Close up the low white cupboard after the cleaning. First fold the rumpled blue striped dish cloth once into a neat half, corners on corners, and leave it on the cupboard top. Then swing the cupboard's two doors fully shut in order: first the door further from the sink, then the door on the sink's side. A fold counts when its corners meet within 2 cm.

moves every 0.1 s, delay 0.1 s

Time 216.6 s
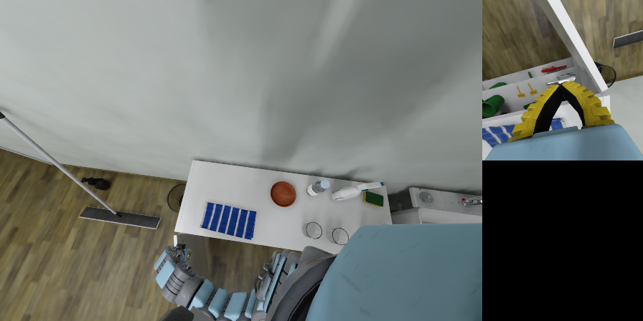C569 R428741218500600500401500514000e476659191 E438569

R479495452
R479495454
R479496452
R479498452
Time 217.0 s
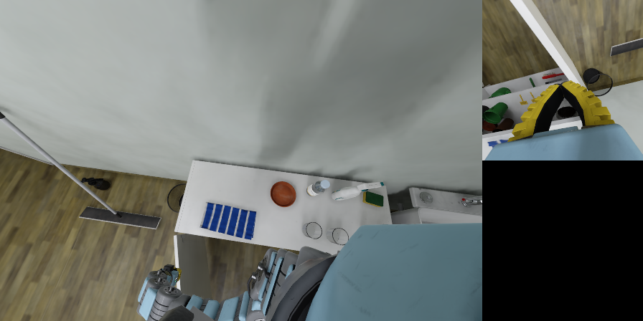C569 R419739197500600501401500514000e472655184 E438569

R478499454
R480500459
R482500463
R485503468
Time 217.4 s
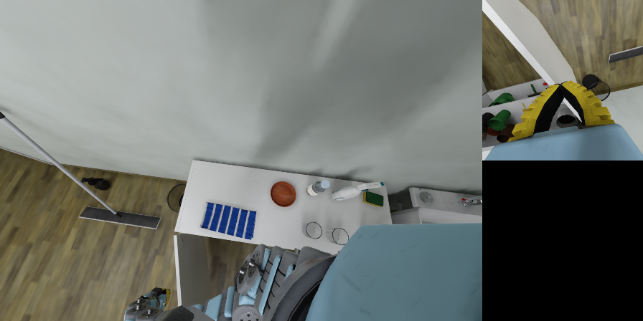C569 R411739179500600501401500514000e463653182 E438569

R490508476
R495514483
R495516486e480503509
R496522492e483507507
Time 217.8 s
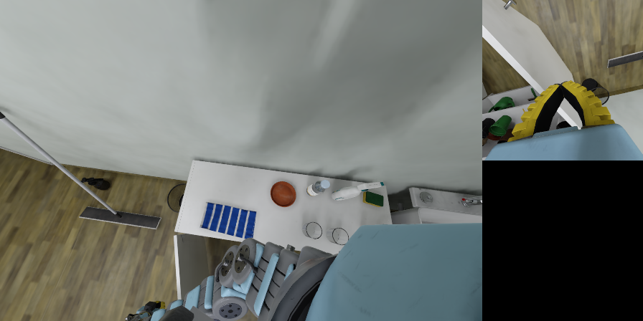C569 R406742165500600501401500514000e452652186 E438569

R500531496e483510506
R503532501e487510504
R501523500e490507500
R503519501
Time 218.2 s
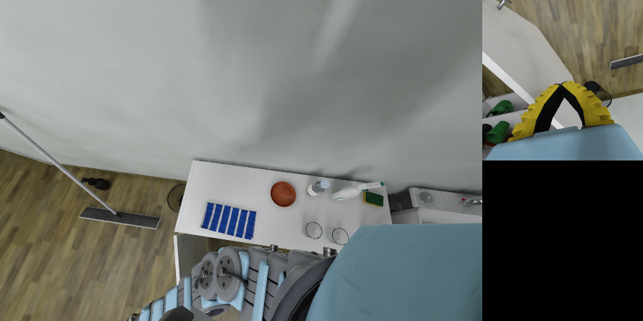C569 R405754163500600501401500514000e443655188 E438569

R502518501
R506514503
R509508503e507505505
R513505504
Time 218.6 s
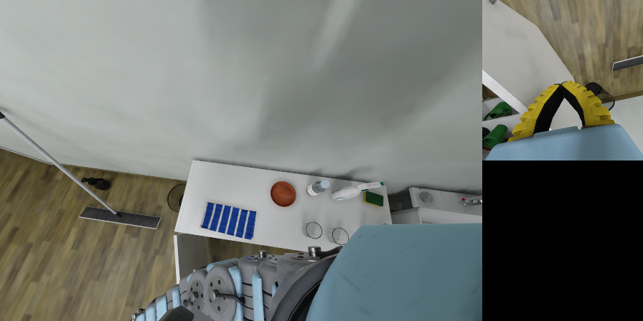C569 R407762163500600500401500514000e441657187 E438569

R511502502
R510500501e512504505
R510500501e519508503
R510501502e521510501
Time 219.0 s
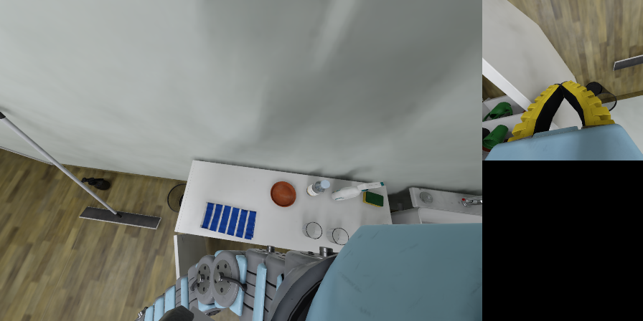C569 R412763164500600500401500514000e446659189 E438569

R510501502e520508500
R513501502e522507498
R514501502
R517501502
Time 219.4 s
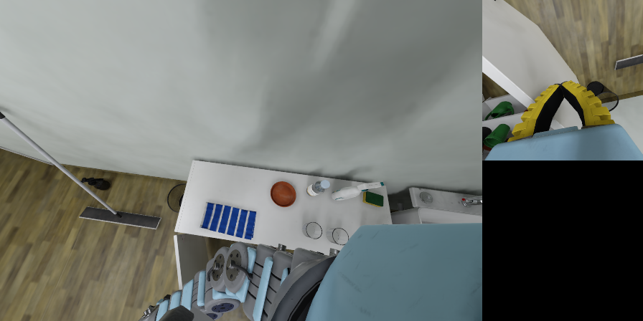C569 R416762165500600500401500514000e455662189 E438569

R519502504
R523502506
R527502508
R531503509
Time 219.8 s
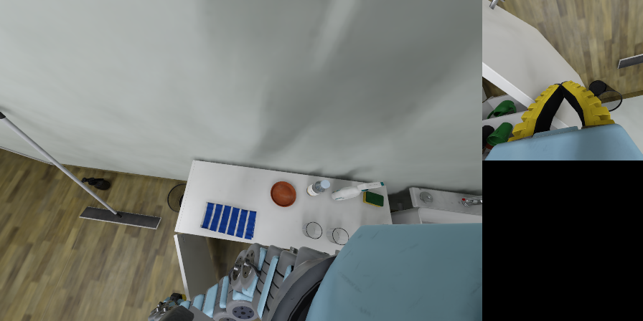C569 R424762167500600499401500514000e469666184 E438569

R536503513
R540503517
R542504522
R541504524
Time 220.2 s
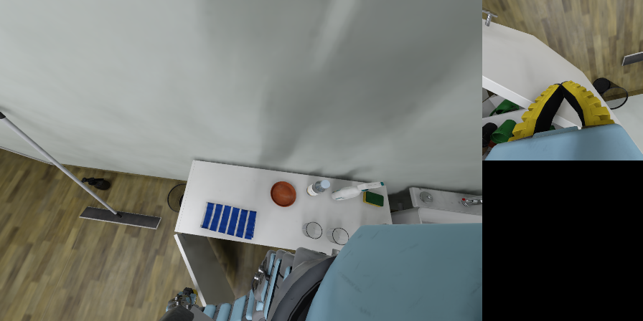C569 R436762172500600499401500514000e487667178 E438569

R539503527
R536502528
R533501531
R530501533
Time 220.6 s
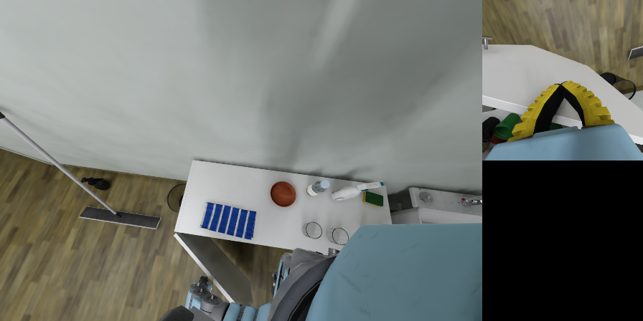C569 R455763185499600499401500514000e504668177 E438569

R527501535
R525501536
R520501533
R514501529
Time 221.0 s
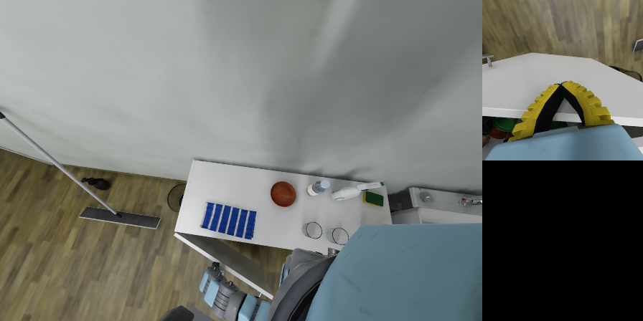C569 R468763200500600499401500514000e514669182 E438569

R511501526
R509500524
R508500520
R506501517
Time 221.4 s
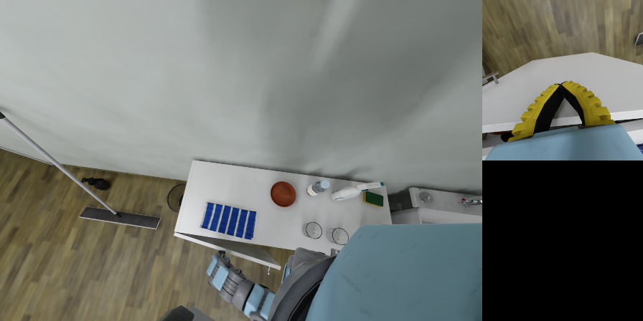C569 R474763212499600499401499514000e519672188 E438569

R505501515
R503500513
R502499508
hold
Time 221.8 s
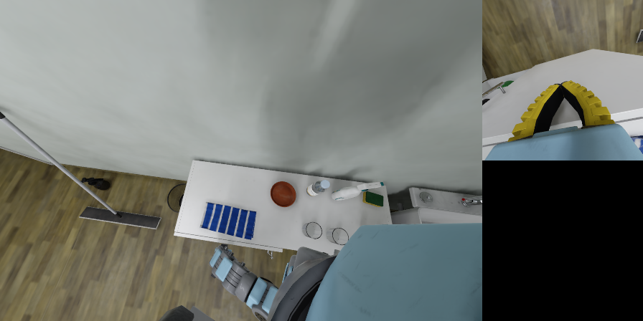C569 R476763218500600499401500514000e521674191 E438569

R499500500
hold
hold
R496496488
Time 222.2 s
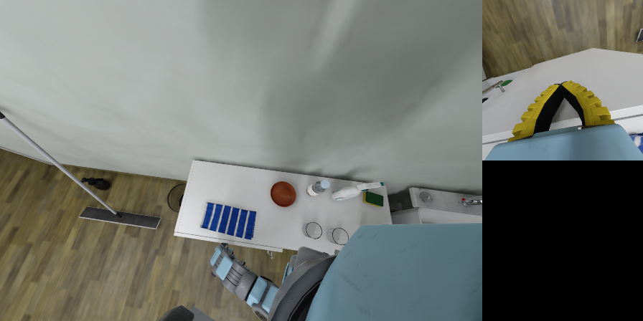C569 R476763219500600500401500514000e521674192 E438569

R492492474
R488488463500498500500
R487484458500496500500
R486480455500494500500
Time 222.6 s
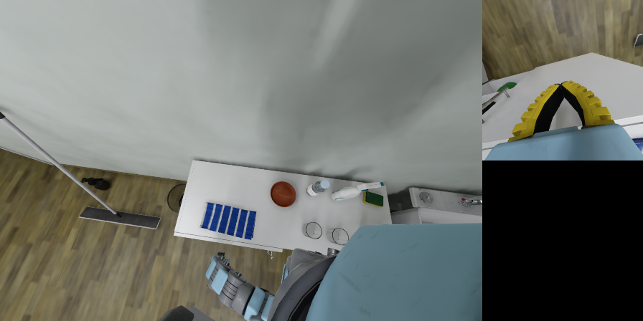C569 R472759207500600500401500512000e519670185 E438569

R487478456499493500500
R487477457499492500500
R488477457500492500500
R487477457500492500500e496485485
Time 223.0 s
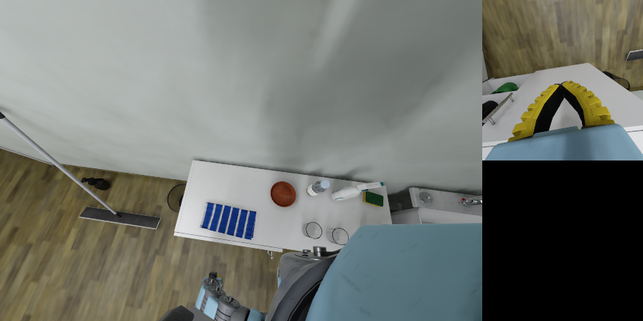C569 R466749188499600500400499501000e516659175 E438569

R487479458499492499500e498494492
R489482464499492499500e499502498
R490485470499494500500e499506501
R495492483500497500500e499505501
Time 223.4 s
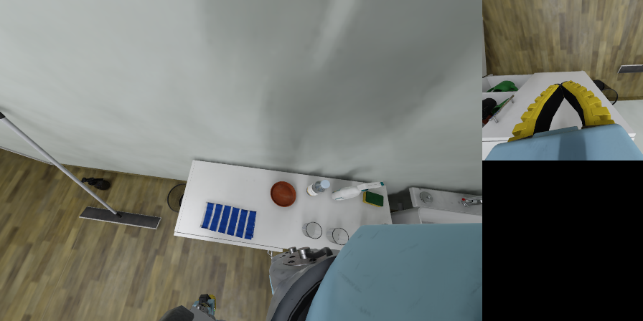C569 R461739171499600500401499490000e515655171 E438569

R499497494
hold
hold
hold
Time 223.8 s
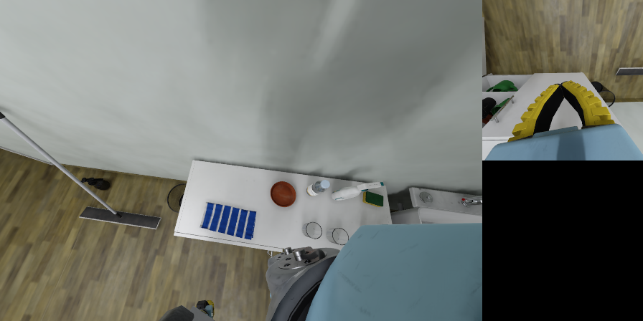C569 R460738168499600500401499488000e515656171 E438569

B498499500
B493498501
B488496502
B483494502
B478492502
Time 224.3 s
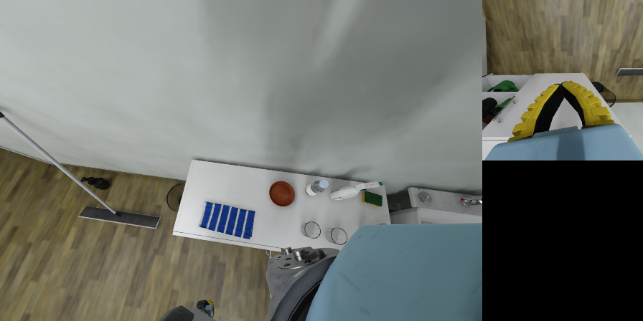C569 R460738168499600500401499488000e515656171 E438569

B473490503
B469489504
B464487504
B460486505
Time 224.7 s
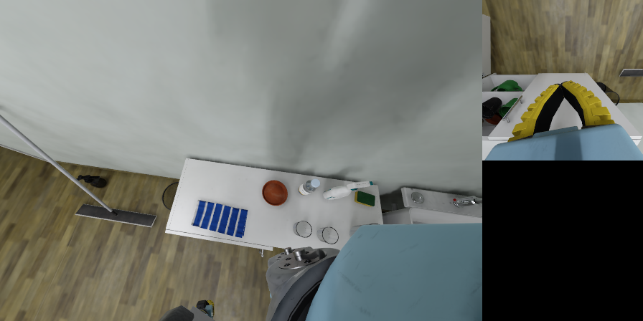C569 R460738168500600500401500488000e515656171 E438569

B456485505
B452483506
B448482506
B444482506
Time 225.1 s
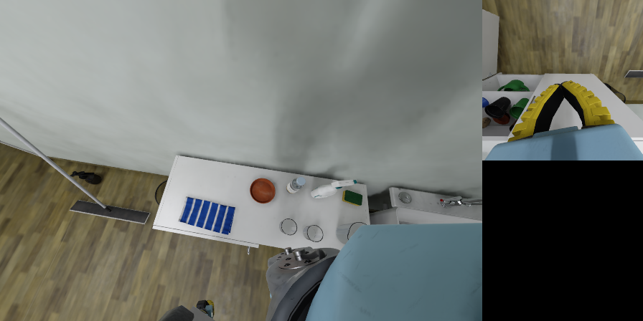C569 R460738168499600500401499488000e515656171 E438569

B441481507
B439480507
B437480507
B435480508
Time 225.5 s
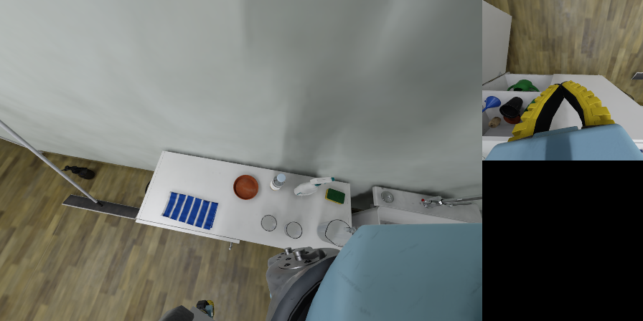C569 R460738168500600500401500488000e515656171 E438569

B433480508
B431480508
B430479508
B430480508
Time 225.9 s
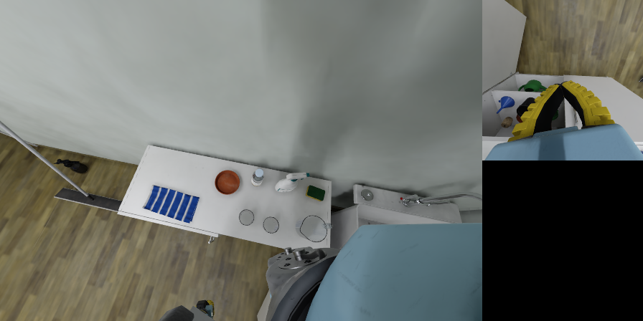C569 R460738168500600500401500488000e515656171 E438569

B430481508
B430481508
B430482508
B431482508
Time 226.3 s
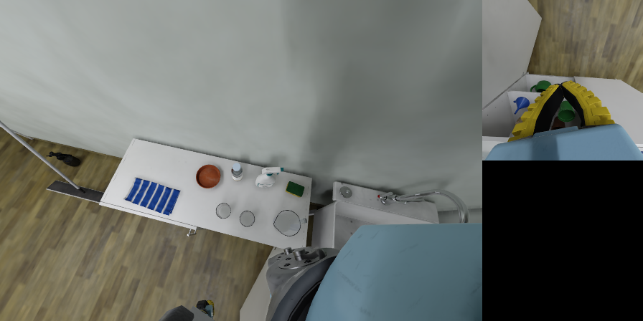C569 R460738168500600500401500488000e515657171 E438569

B433483508
B435484508
R499500499 B437485507
B439486507
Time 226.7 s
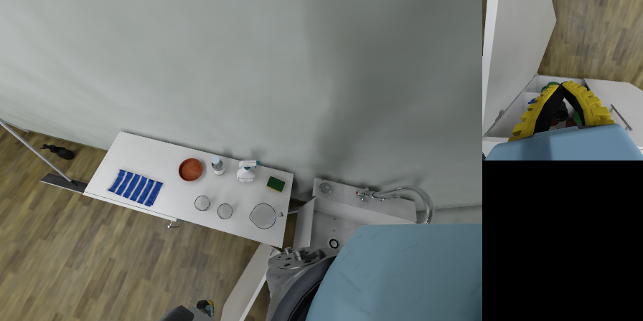C569 R460738168499600500401499488000e519656170 E438569

B442487506
B445488506
B449489506
B453490506
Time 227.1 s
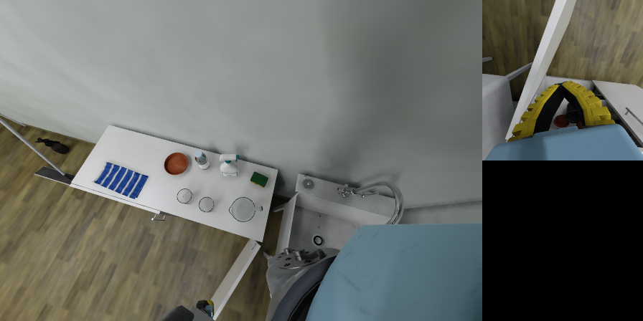C569 R460738168499600500401499488000e515657171 E438569

B457491505
B461492504
B465493504
B470494503
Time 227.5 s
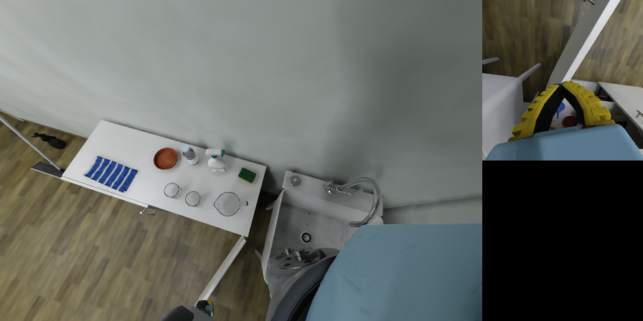C569 R460738168499600500401499488000e515657171 E438569

B476496503
B481497502
B486497502
B491498501
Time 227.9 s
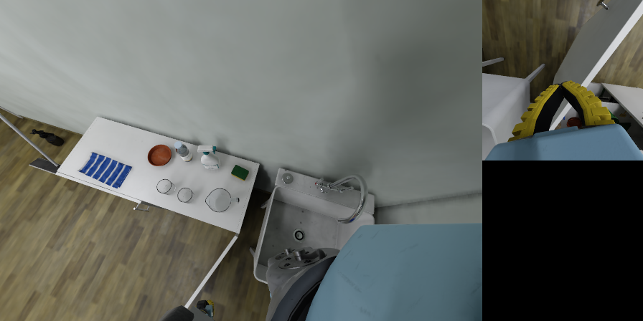C569 R460738168499600500401499488000e515656171 E438569

hold
hold
hold
hold
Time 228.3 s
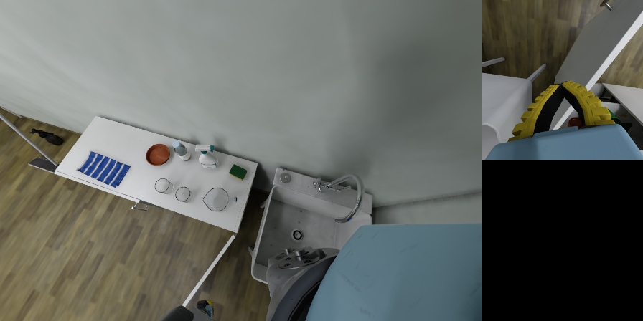C569 R460738168499600500401499488000e515657171 E438569

hold
R499510495
R498520491
R497529495
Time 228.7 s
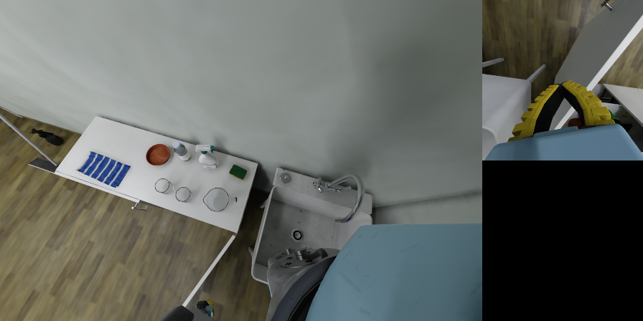C569 R460741166499600500401500488000e515657171 E438569

R497536501
R497539503499500500500
R497536503
R493525506
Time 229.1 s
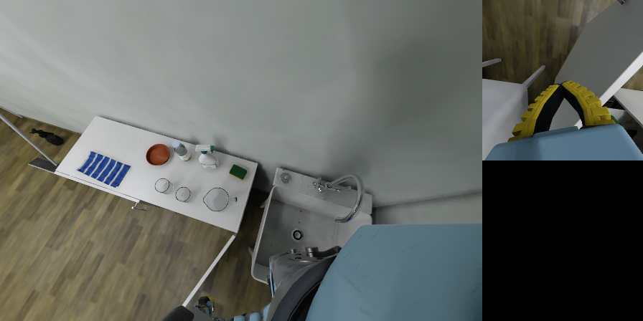C569 R458757166501600501401501488000e509666173 E438569

R491514509
R489506509
R490502507
R490500506
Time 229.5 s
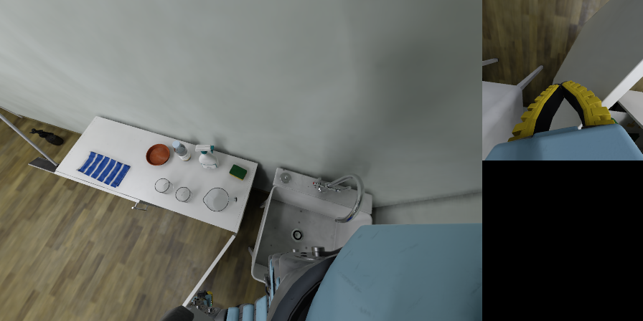C569 R454763170500600500401500488000e505671177 E438569

R492500506
R492500506500501500500
R492500506
R490500507500501500500
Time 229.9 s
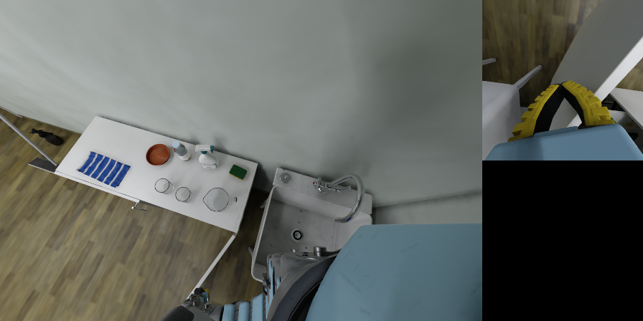C569 R451763172500600500401500489000e501671179 E438569

R487500509500502500500
R484499512500503500500
R482500515500503500500
R478500519500503500500
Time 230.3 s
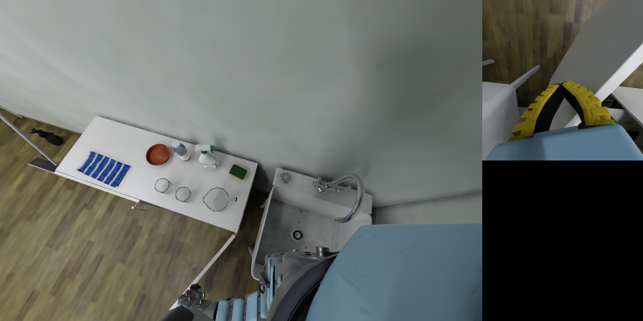C569 R445763176500600500400500492000e496672181 E438569

R475499523500504500500
R472498528500505500500
R471499532500506501500
R471499537500506501500
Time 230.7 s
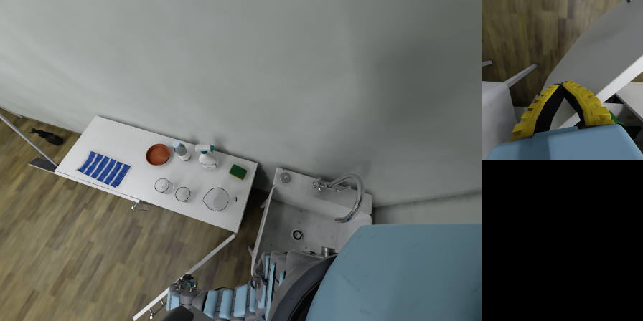C569 R434763187501600500400501498000e487673187 E438569

R473499540500506500500
R475499541500506500500
R478499543500506501500
R482499544500506501500
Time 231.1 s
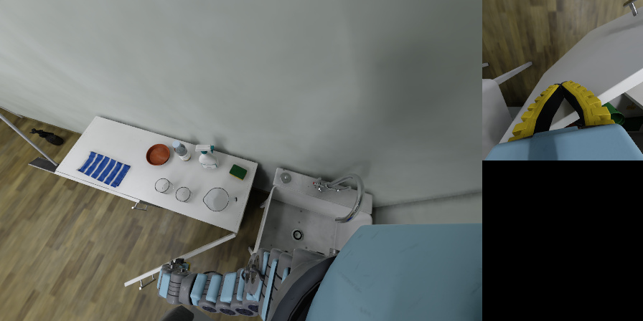C569 R423763204500600500400500507000e476674198 E438569

R485500545500506500500
R487499547500506500500
R490499547500506500500
R496500542500505500500
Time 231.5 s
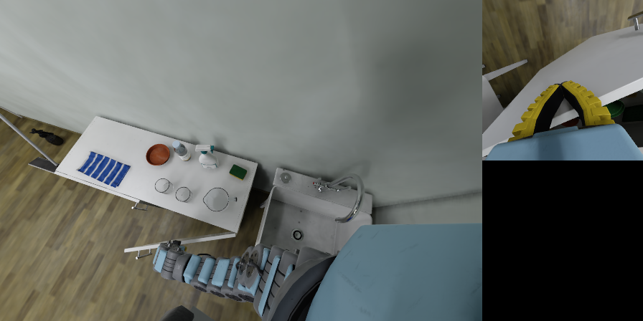C569 R417763221500600500401500515000e468674212 E438569

R499500537500505500500
R500500531500504500500
R500500529501504500500
R502500524500503500500
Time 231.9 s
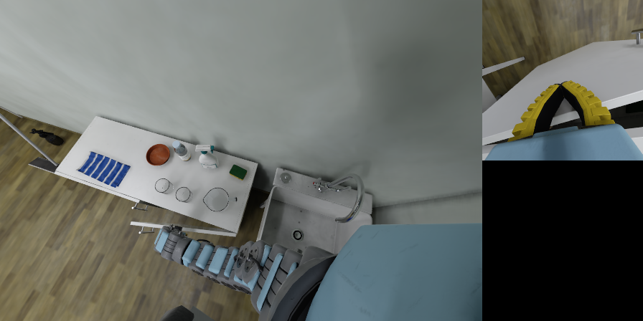C569 R416763238500600500403500523000e465675223 E438569

R502500520500502500500
R502500517500502500500
R502500514500502500500
R502500508
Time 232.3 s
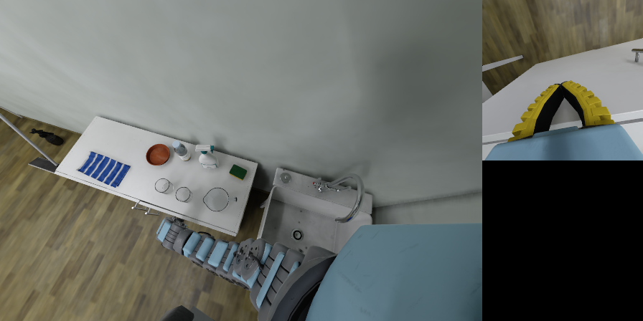C569 R416763248500600500404500527000e465675229 E438569

R501500503
hold
hold
R499496486
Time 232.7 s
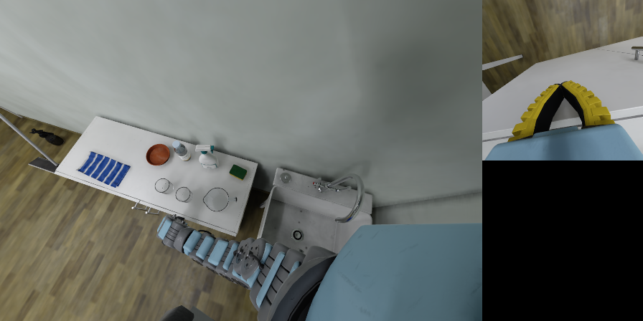C569 R417763250500600500404500528000e465675230 E438569

R497491472500500500512
R497487462
R497482464500500500529
R497479468
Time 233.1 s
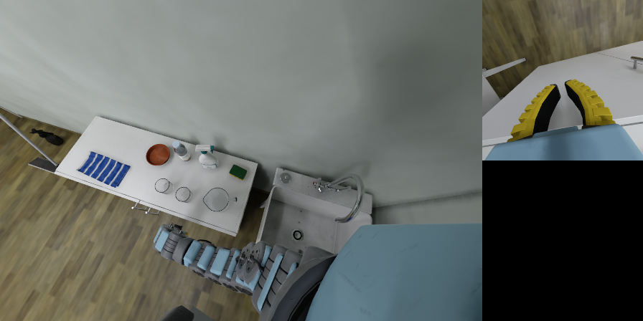C569 R416759240500600500404500527013e466674222 E438569

R500479471500500500529
R500478473
R500478474500500499531
R498477475
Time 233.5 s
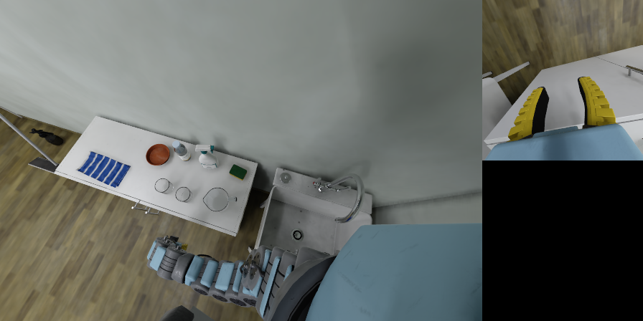C569 R416750227499600500404499528056e469671211 E438569

R499478476501500499524
R500481478
R500484482500500500500
R500492490
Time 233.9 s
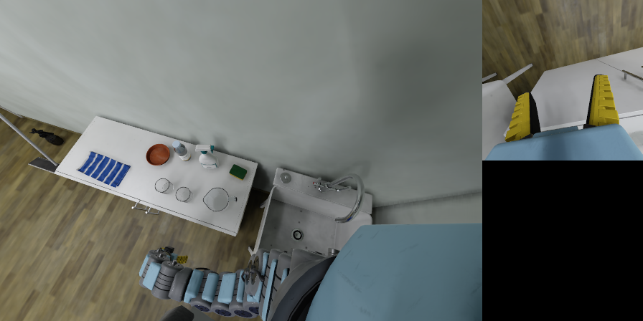C569 R416739216499600500404499528092e471666202 E438569

hold
hold
hold
hold
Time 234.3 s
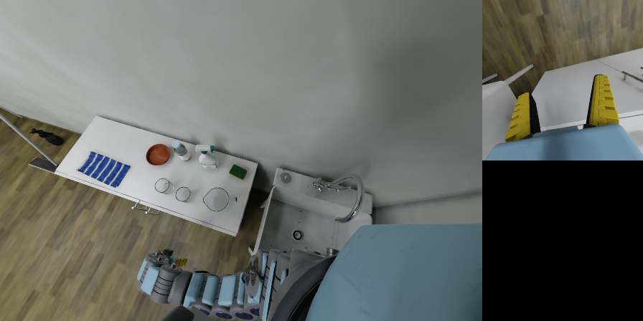C569 R416738214500600500404500528092e471665200 E438569

hold
hold
hold
hold
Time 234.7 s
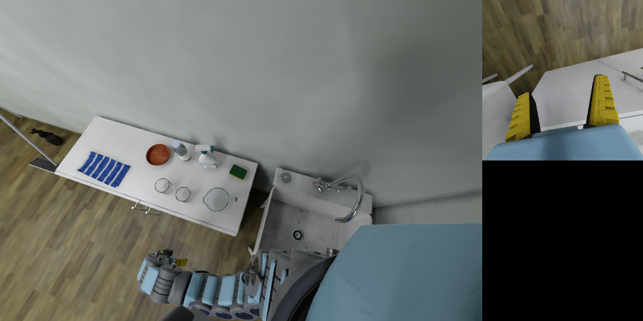C569 R416738214500600500404500528092e471665200 E438569

hold
hold
hold
hold
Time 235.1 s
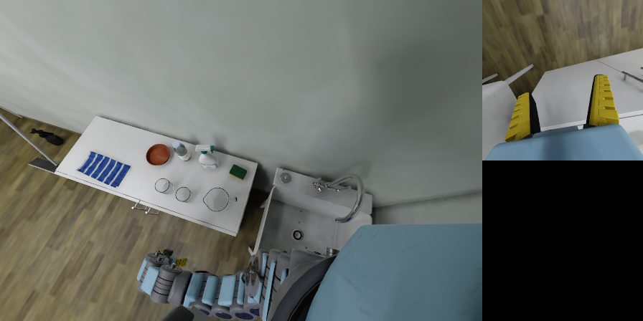C569 R416738214500600500404500528092e471665200 E438569

done
